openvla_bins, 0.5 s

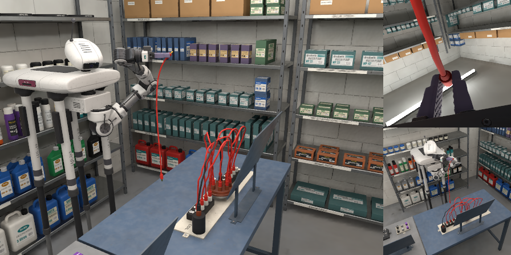R -118 -351 1538, 99 -5 12, -13 -32 94, 15. Base. Camera 835, -1 -95 -31

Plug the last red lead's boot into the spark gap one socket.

128 128 128 128 128 128 0 122 115 128
